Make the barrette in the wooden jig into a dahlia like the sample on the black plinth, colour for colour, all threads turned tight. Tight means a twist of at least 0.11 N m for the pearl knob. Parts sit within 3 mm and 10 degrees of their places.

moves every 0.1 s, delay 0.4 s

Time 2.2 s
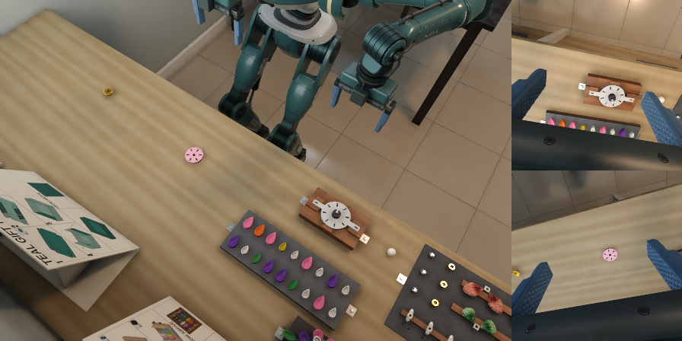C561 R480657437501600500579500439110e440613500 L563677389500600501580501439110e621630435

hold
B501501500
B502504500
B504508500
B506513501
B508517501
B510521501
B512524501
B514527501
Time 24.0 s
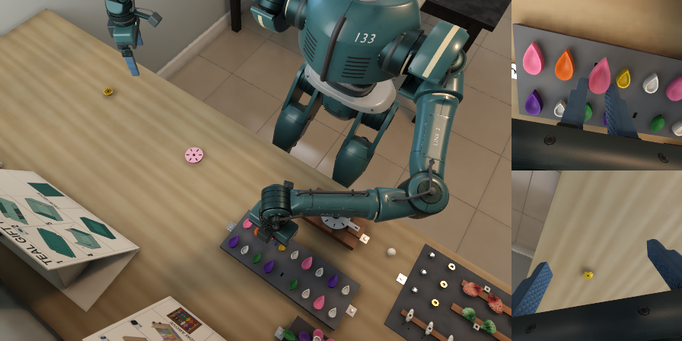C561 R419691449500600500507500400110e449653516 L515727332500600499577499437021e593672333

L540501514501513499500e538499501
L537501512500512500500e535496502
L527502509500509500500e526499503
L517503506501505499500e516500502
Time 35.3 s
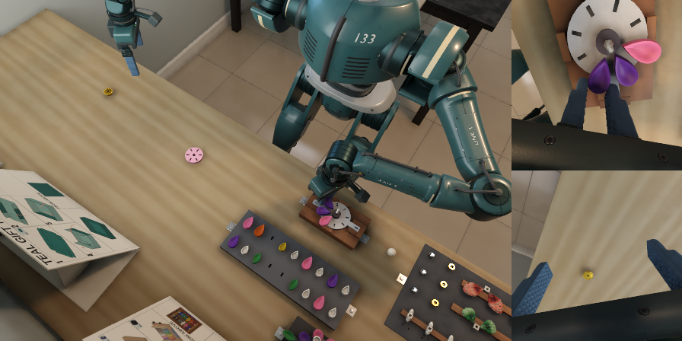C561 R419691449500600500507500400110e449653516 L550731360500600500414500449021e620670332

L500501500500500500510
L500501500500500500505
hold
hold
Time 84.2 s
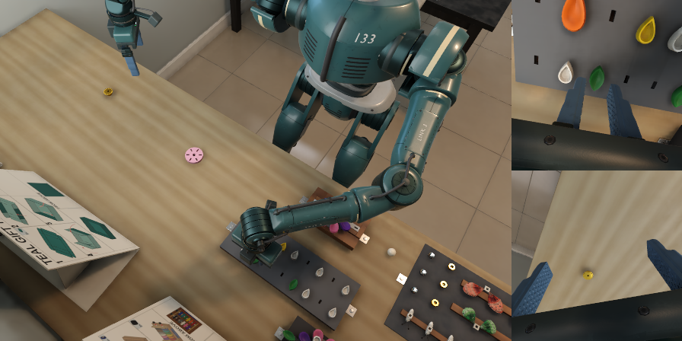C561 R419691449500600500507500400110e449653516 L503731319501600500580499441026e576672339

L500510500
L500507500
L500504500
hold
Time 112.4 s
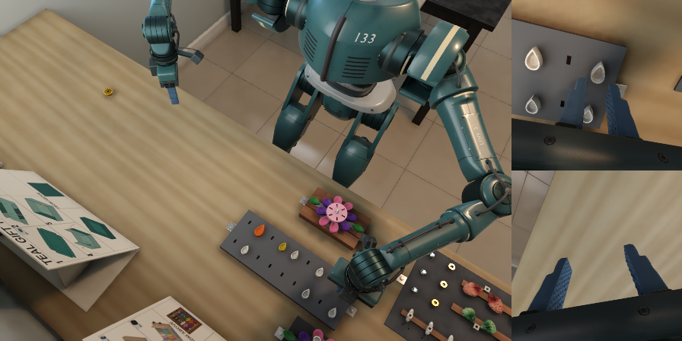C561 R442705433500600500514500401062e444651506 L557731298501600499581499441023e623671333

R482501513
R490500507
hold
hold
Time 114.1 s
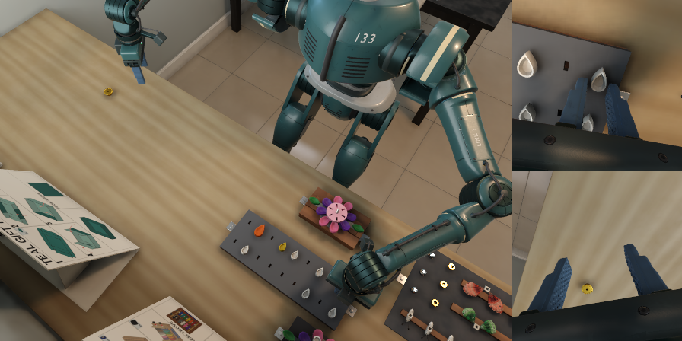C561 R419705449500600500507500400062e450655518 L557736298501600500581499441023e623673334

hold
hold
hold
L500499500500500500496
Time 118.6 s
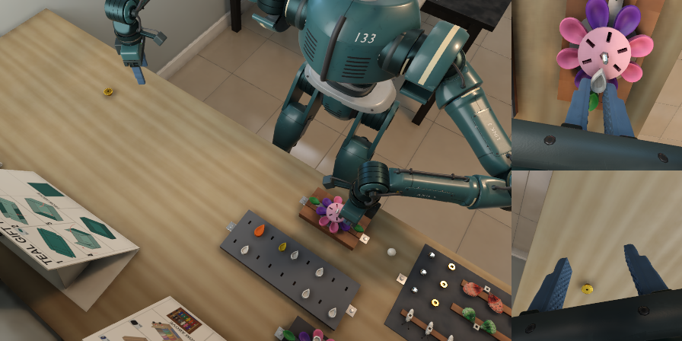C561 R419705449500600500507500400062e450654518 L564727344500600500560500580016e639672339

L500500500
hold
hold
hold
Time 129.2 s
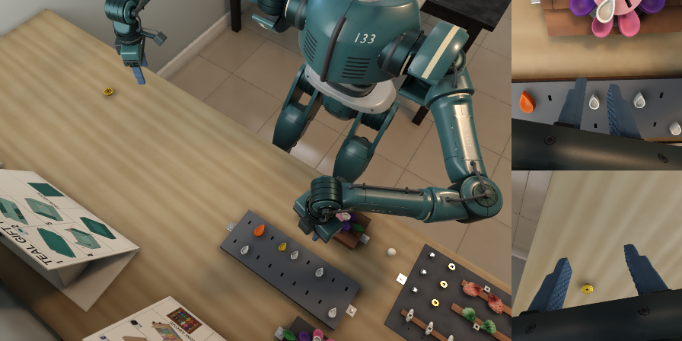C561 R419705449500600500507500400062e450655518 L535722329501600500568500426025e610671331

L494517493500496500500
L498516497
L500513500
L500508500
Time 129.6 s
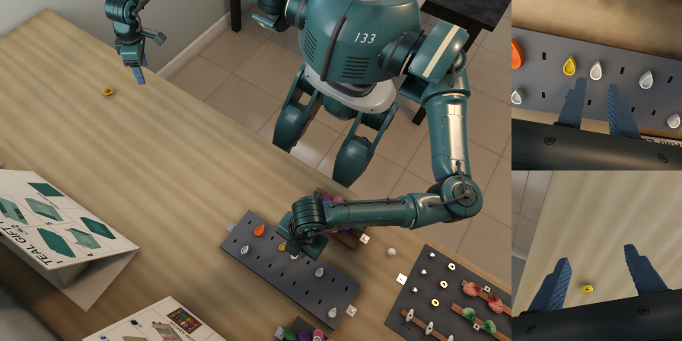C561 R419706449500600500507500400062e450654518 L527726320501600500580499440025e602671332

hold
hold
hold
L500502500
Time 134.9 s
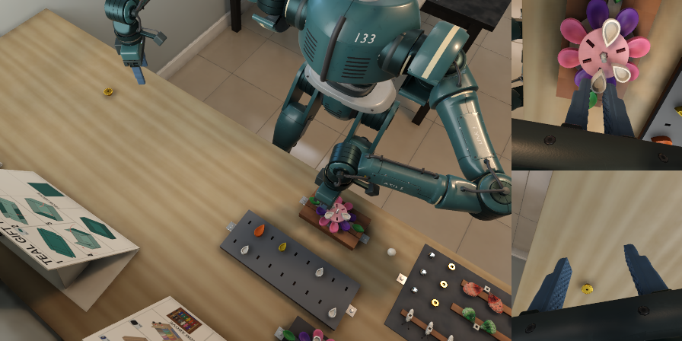C561 R419705449500600500507500400062e450655518 L550725354500600499441499419016e622670333

L501502500
L500502500
L500501500500500500510
L500500500500501500506
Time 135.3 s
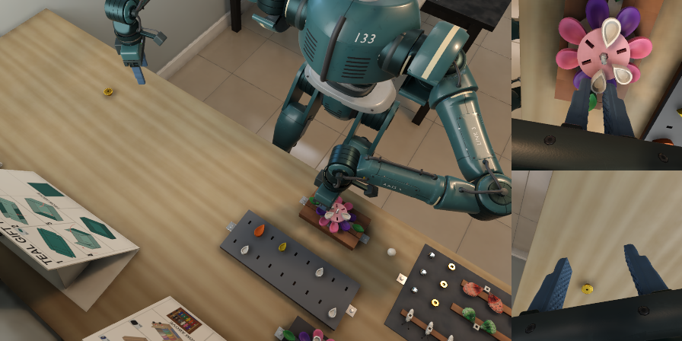C561 R419705449500600500507500400062e450655518 L549727354500600499441499419016e622671333

hold
L500500500500500500500
hold
hold
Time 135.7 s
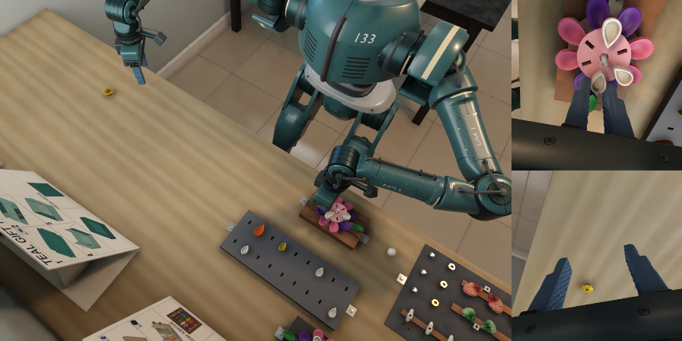C561 R419706449500600500507500400062e450655518 L549728354500600499441499419022e622671333

L500496500
L499492501
L497488500500501500500
L494487499500503500503
L488490494500509500500
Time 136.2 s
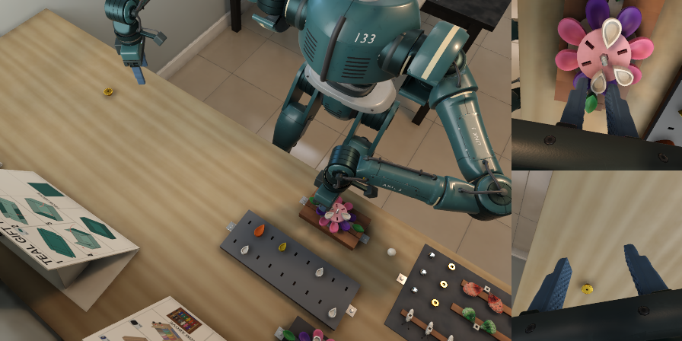C561 R419705449500600500507500400062e450655518 L549727354500600499441499419022e622671333

L480495489500516500500
L469499482500525500500
L460500477500533500500
L455500474500537500500
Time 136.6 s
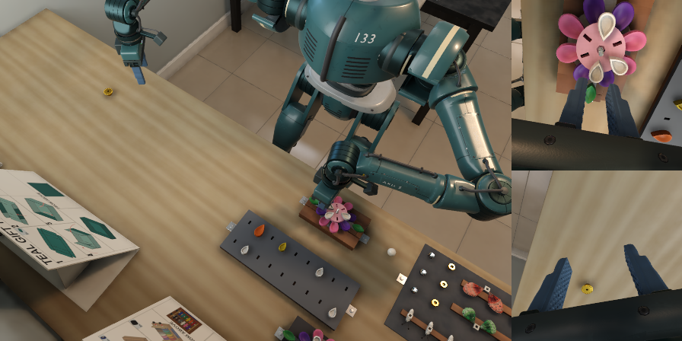C561 R419705449500600500507500400062e450655518 L548723354500600499438499421025e621669332

L453500473500539500500
L451500472499540500500
L451500472499541501500e453493506
L451500472499540501500e453492509
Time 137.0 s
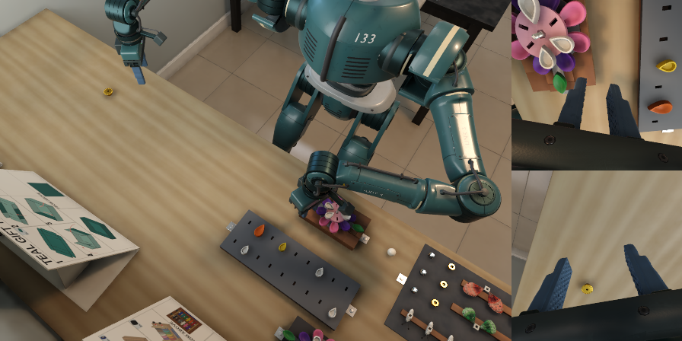C561 R419705449500600500507500400062e450655518 L532722345500600500410500456025e606668331

L452500472499539501500e453494513
L456502474499536501500e454496516
L462504478499531501500e458495517
L474510484499523500500e468501516
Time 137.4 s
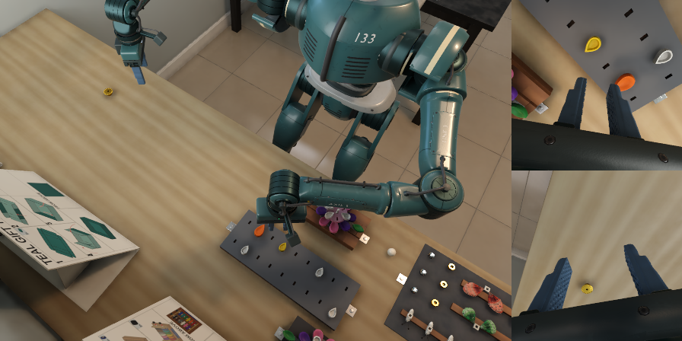C561 R419705449500600500507500400062e450655518 L514722335501600500400501506025e592667332

L483514489499514501500e479506512
L492518494499507501500e489507507
L497518497
L499514500
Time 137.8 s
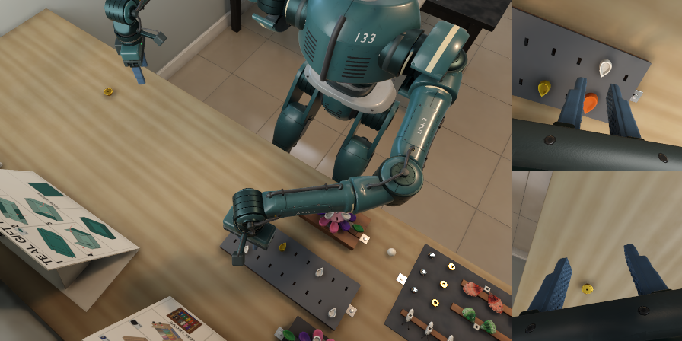C561 R419706449500600500507500400062e450655518 L496724325501600500416501554025e570665340

L500508500
L500504500500500500500
hold
hold
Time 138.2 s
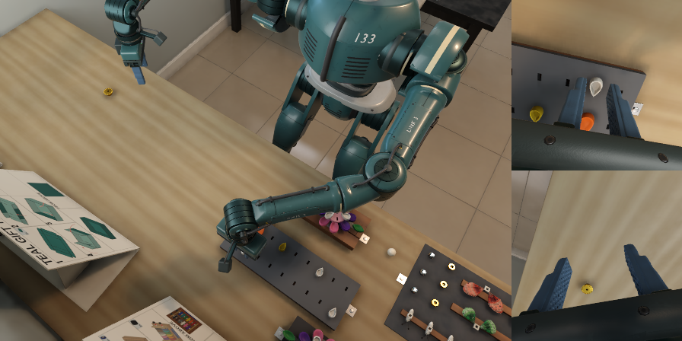C561 R419706449500600500507500400062e450655518 L494730323500600500419500559025e567668343

hold
L500501500
L500503500
L500506501
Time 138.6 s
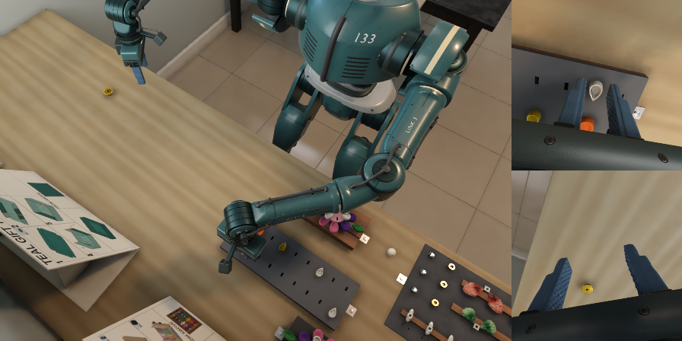C561 R419705449500600500507500400062e450655518 L494731323500600500419500559025e567668343

L500508501
L500509501
L499508500500501500500
L499506500
L500504500
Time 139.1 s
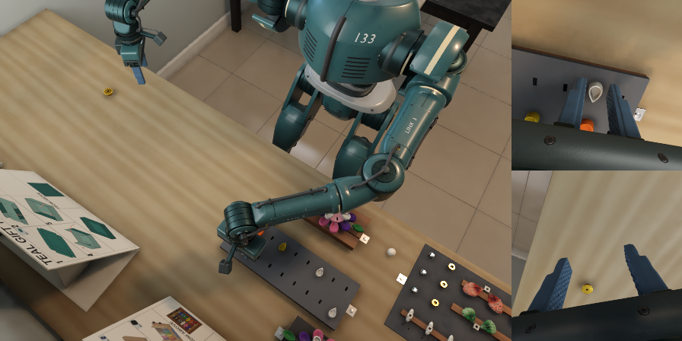C561 R419705449500600500507500400062e450655518 L494734323500600500419500559025e567669343

hold
L501501499
hold
L500501500500500500487
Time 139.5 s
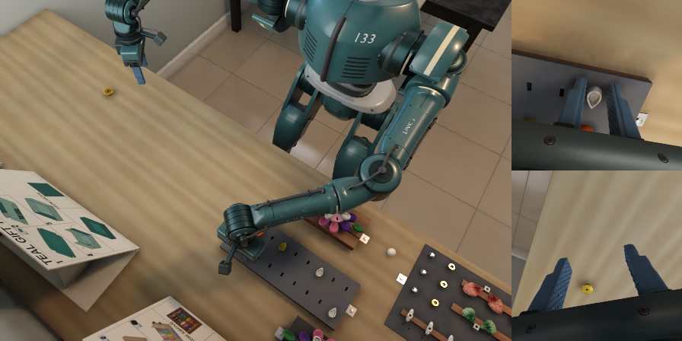C561 R419706449500600500507500400062e450655518 L494736323500600500420500560025e566671344

hold
hold
hold
hold
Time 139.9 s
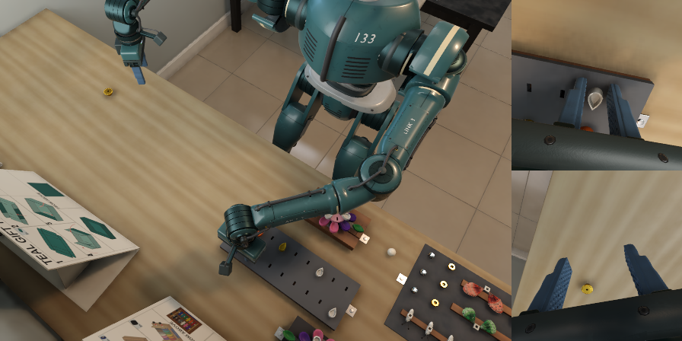C561 R419705449500600500507500400062e450655518 L494736323500600500420500560021e566671344

hold
L500496500
L500491500
L500483500500499500500
L502476500500498500500
L507470503500493500500
L514470506500485500500
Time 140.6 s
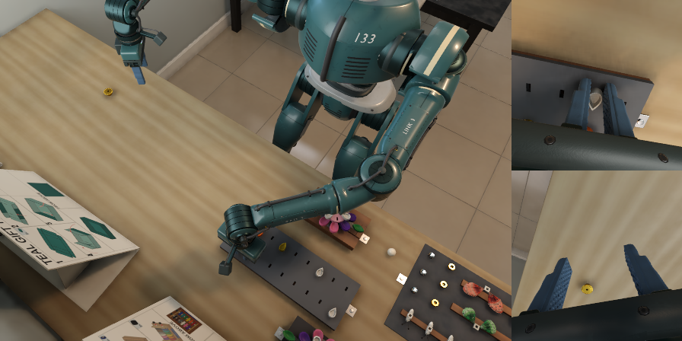C561 R419706449500600500507500400062e450655518 L494736323500600500420500560016e566670344

L525473510501473500500
L535479514501463500500e539492481
L544487518501454500500e545497482
L549495521501448499500e550500485
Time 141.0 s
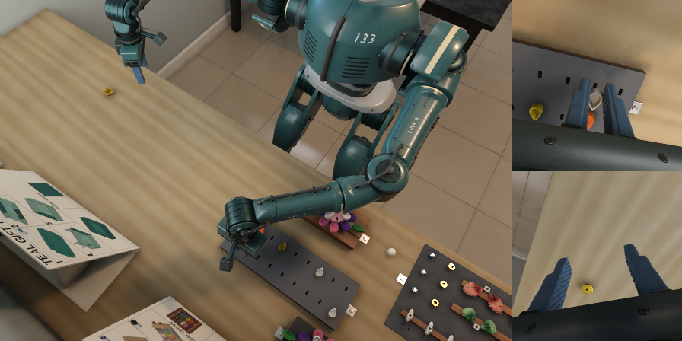C561 R419706449500600500507500400062e450655518 L495727324500600499417500556016e569667341

L552500522501444499500
L554501523501443499500
L555500523501442500500
L555501523501441500500
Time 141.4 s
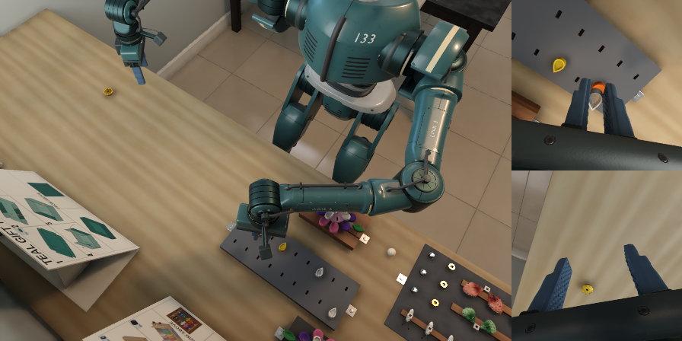C561 R419705449500600500507500400062e450655518 L511718330499600499400499501016e590664332

L555501523501441500500
L554501523502442499500e549501507
L551501522502445499500e547497509
L547501520501449500500
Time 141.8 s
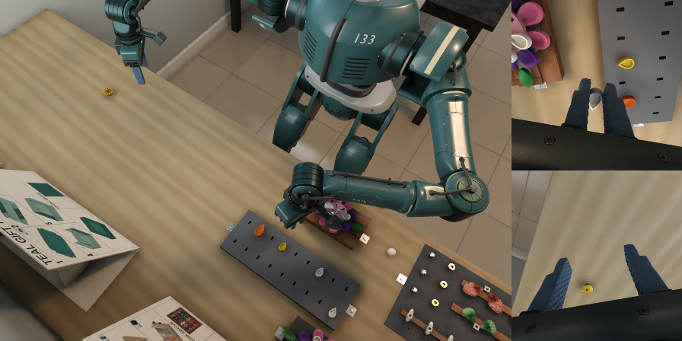C561 R419705449500600500507500400062e450655518 L530718338499600499424499435016e606666331

L538502517501459500500
L527503512501470499500
L516507507501482499500
L508510503500492500500
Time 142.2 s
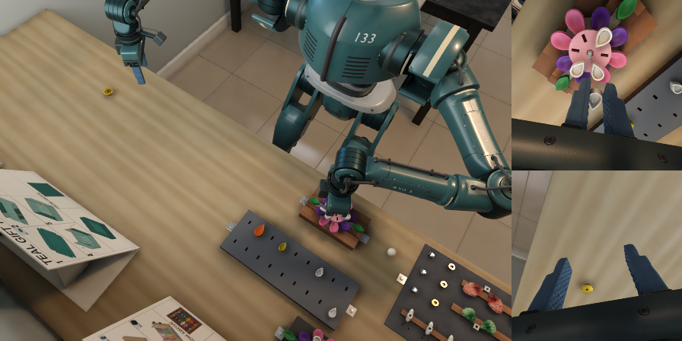C561 R419705449500600500507500400062e450654518 L552717347500600499495499400016e626666333

L503510501500497500500
L500508500
L499505500
hold
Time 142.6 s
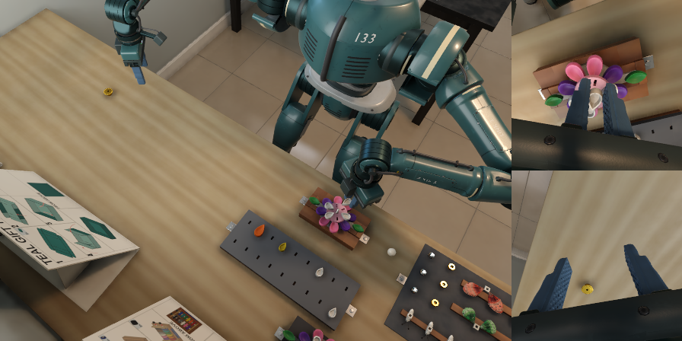C561 R419706449500600500507500400062e450655518 L565719353500600500541500409016e639666337

hold
hold
hold
L500501500
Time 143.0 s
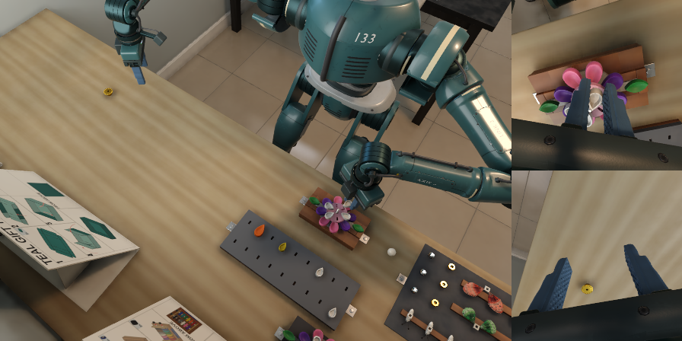C561 R419706449500600500507500400062e450655518 L565722353500600500542500409016e639667337

L500502500
L500504500
L500505500
L500505500
L500505500
L500505500
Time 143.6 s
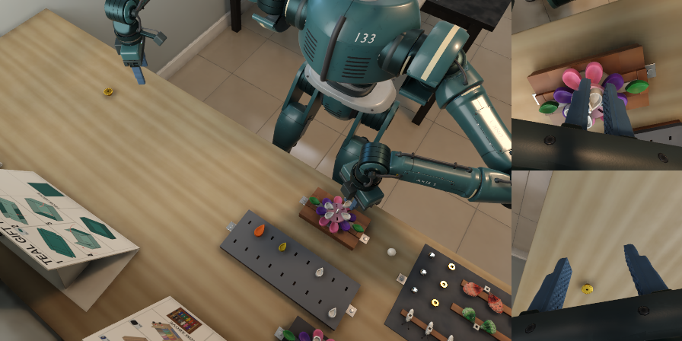C561 R419705449500600500507500400062e450655518 L565723353500600499542499409016e639667338

L500505500
L500504500
L500503501
L500503500
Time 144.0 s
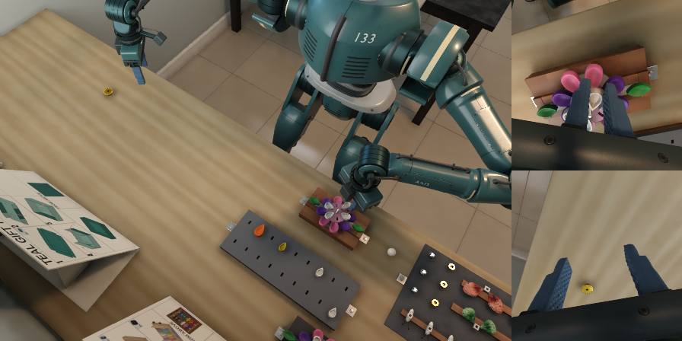C561 R419705449500600500507500400062e450655518 L565725353500600500542500409016e639668338

L500502500500501500500
L500502499500502500500
L500502499500503500500
L501501499
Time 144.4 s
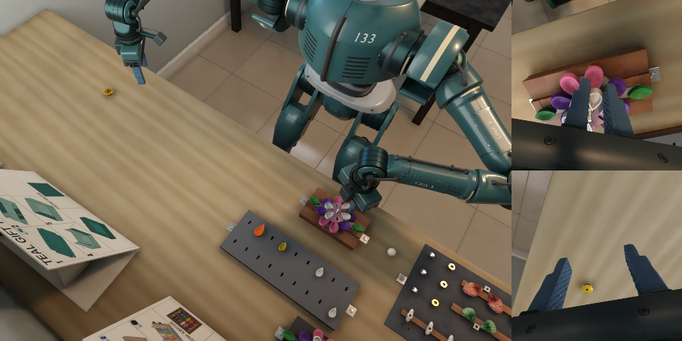C561 R419705449500600500507500400062e450655518 L565727353500600500542500409016e639669338

L501500500500501500500
hold
L500500500500501500510
L499500500500500500506
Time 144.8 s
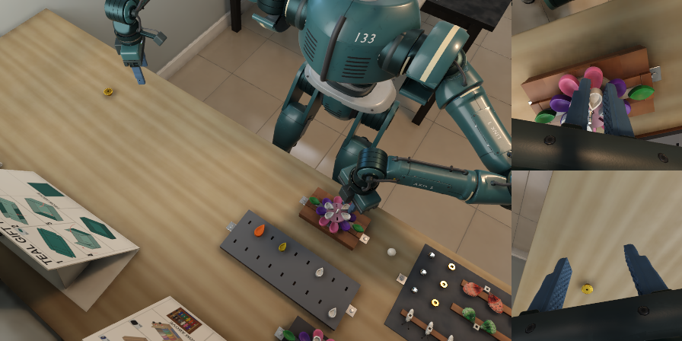C561 R419705449500600500507500400062e450655518 L565728353500600500539500408016e639669338

hold
hold
hold
hold
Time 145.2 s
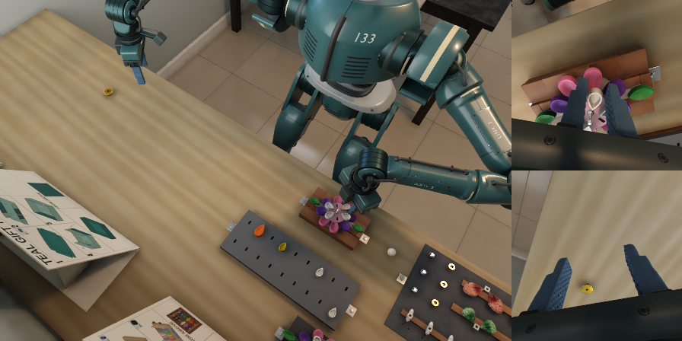C561 R419705449500600500507500400062e450655518 L565728353500600500539500408023e639669338

L501496500
L501491500
L500486498
L498483494500498500503
L492485484500494500500
L486490474500491500500
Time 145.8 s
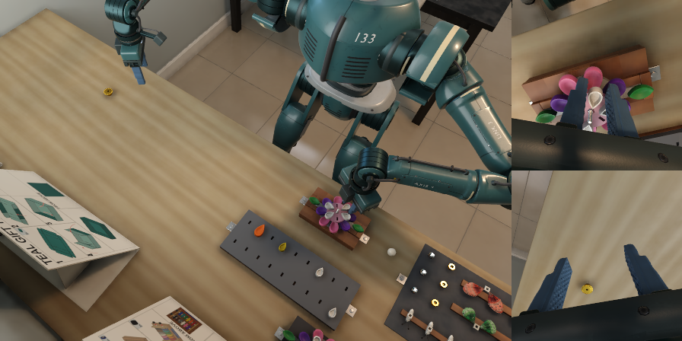C561 R419706449500600500507500400062e450655518 L565727353500600500539500408022e639669338

L481495465500488500500
L478498459500486500500e480497492
L476500456500484500500
L476500455500484500500
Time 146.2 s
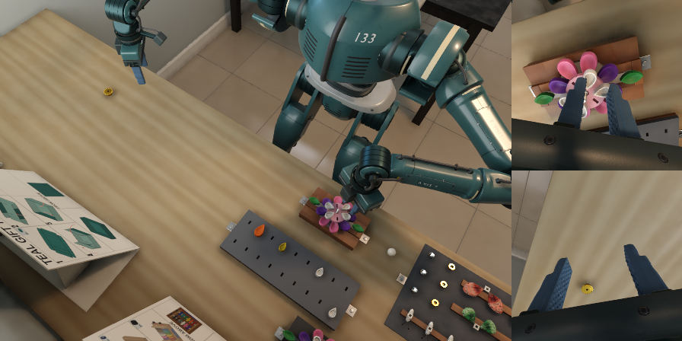C561 R419705449500600500507500400062e450655518 L562720347500600500546500411025e637667337

L476500455500484500500
L476501456499485501500
L478505460499486501500
L482509466499488500500
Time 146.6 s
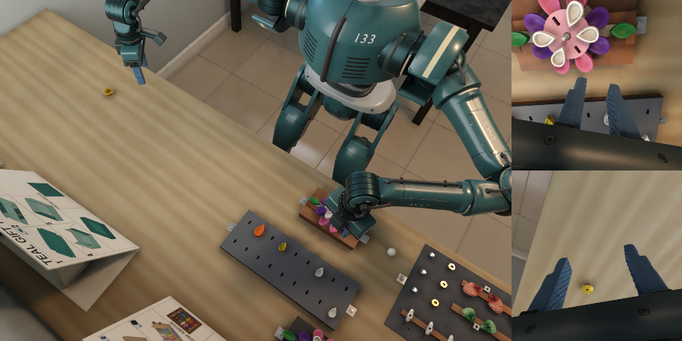C561 R419705449500600500507500400062e450655518 L553720329501600500564500423025e628666333

L487515476499492500500
L492519485499495500500
L497521493
L499519498
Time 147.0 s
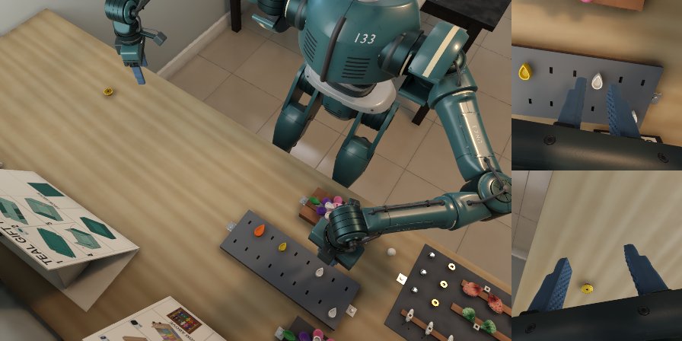C561 R419705449500600500507500400062e450655518 L545721314500600501577500436025e620667332

L500514500
L500508500
L500504500
hold
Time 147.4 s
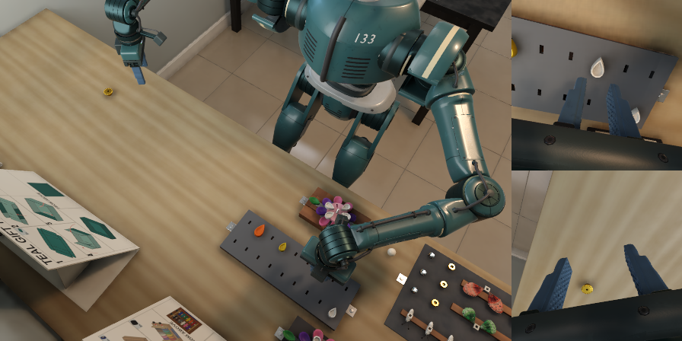C561 R419705449500600500507500400062e450655518 L542729309501600500581500441025e614671332

hold
hold
L500501500
L500503501
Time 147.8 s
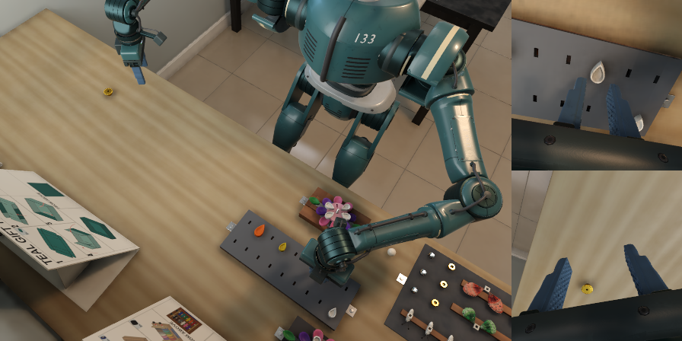C561 R419705449500600500507500400062e450655518 L542731309500600500581500441025e613672332

L500506501
L500508501
L500509500e499500500
L499508500
L499506500
L500505500
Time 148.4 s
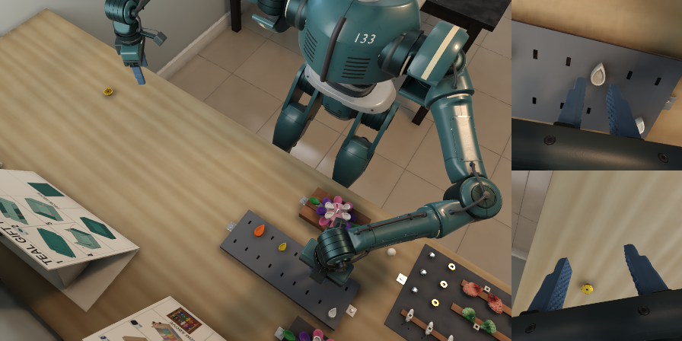C561 R419705449500600500507500400062e450655518 L542733309500600500581500441025e614673332

hold
hold
L500500500500500500487
hold
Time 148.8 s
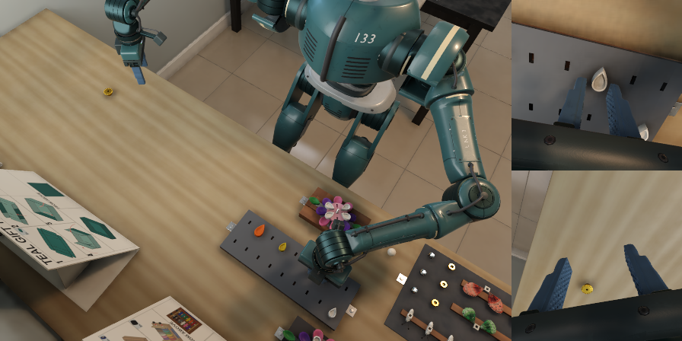C561 R419705449500600500507500400062e450655518 L541736309500600500581500441025e613673332

hold
hold
hold
hold
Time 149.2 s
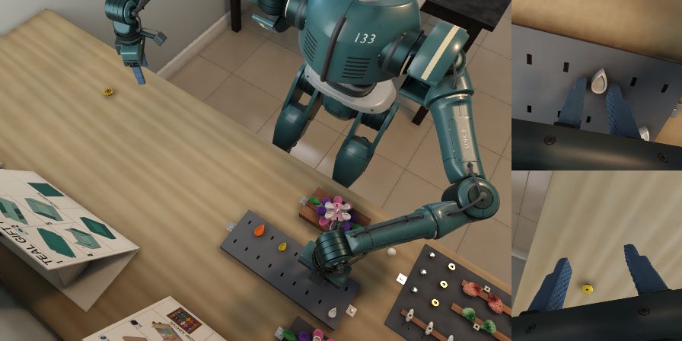C561 R419706449500600500507500400062e450655518 L541737309500600500581500441022e613673332

L500496500
L500491500
L501483501
L502476504500498500500
L505472511500494500500
L509472520500490500500
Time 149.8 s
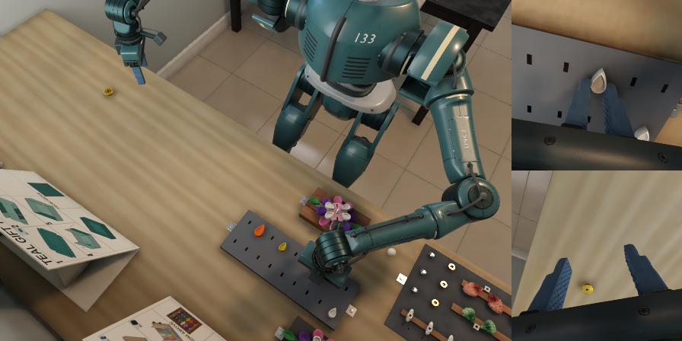C561 R419706449500600500507500400062e450655518 L542736309500600500581500441016e613673332

L514478529501486500500
L516485535501483500500
L518493538501481500500
L518497539501481500500e520496504
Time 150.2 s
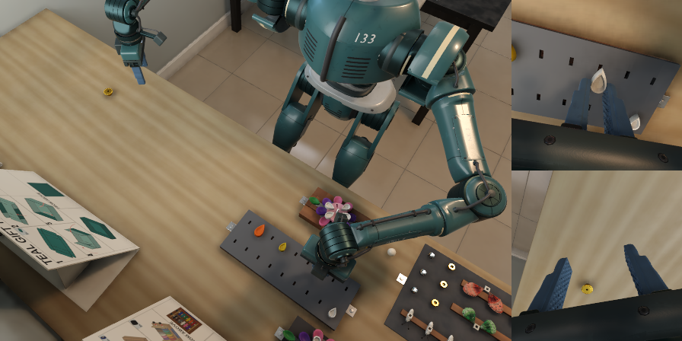C561 R419706449500600500507500400062e450655518 L543726312500600499584499445016e617669332

L517500538501482500500e518497504
L515500534501484500500
L512502526501487500500
L508503516500491499500
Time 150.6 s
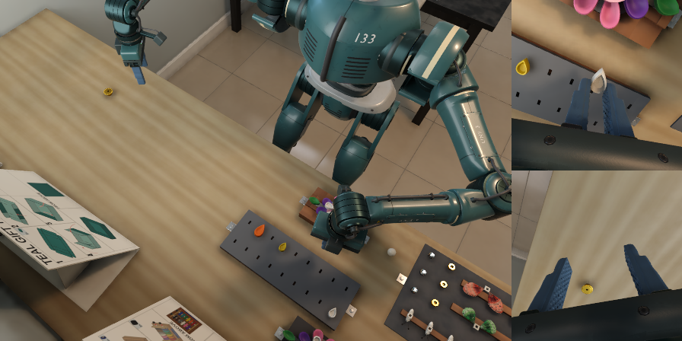C561 R419706449500600500507500400062e450655518 L550720326500600499595500467016e626668333

L504506508
L501506503
hold
L500501500
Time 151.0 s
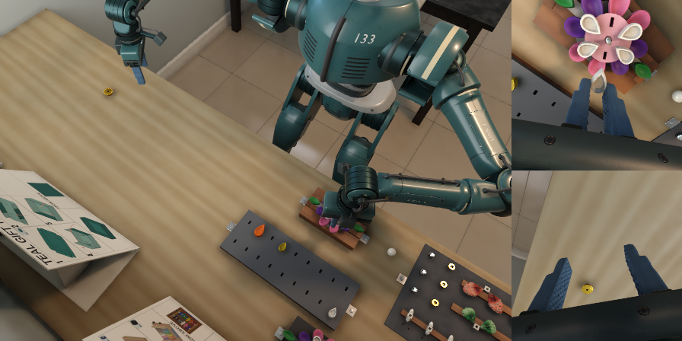C561 R419705449500600500507500400062e450655518 L555720338500600500599500487016e631668335

hold
hold
hold
L500501500
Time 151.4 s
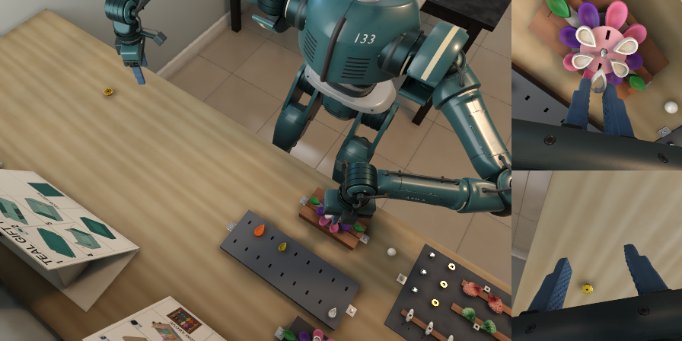C561 R419705449500600500507500400062e450655518 L556722340501600499599499490016e631669335

L500503500
L500505500
L500506500
L500506500500501501500
L500505500
L500505500
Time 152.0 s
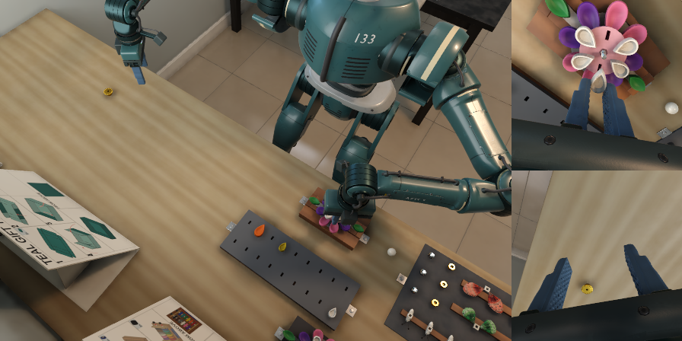C561 R419705449500600500507500400062e450655518 L556723340501600500599499490016e631669335

L500504500
L500504500
L500503500
L500503500
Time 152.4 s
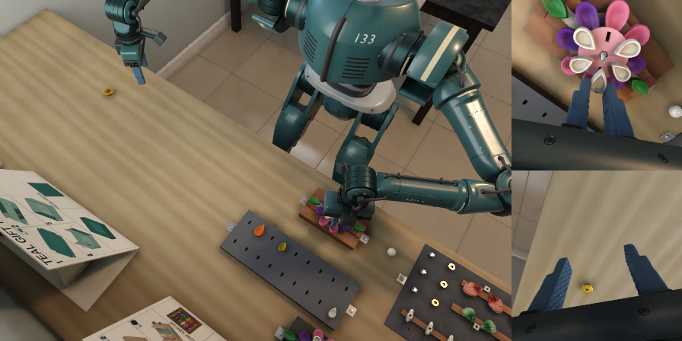C561 R419705449500600500507500400062e450655518 L556725340500600500599500489016e632670335

L500502500
L500502500
L500501500500500500510
L500501500500500500506
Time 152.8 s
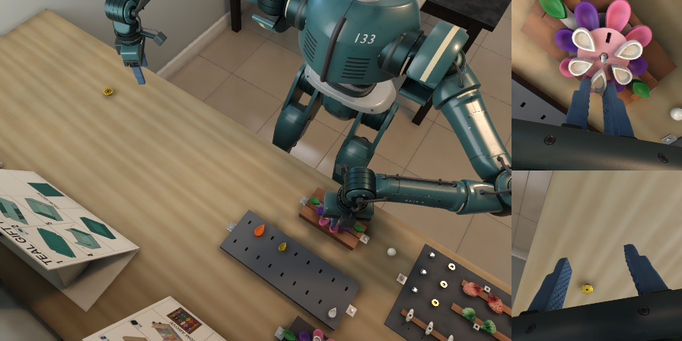C561 R419705449500600500507500400062e450655518 L556727340500600500599500489016e632671335

L500500500
hold
hold
hold
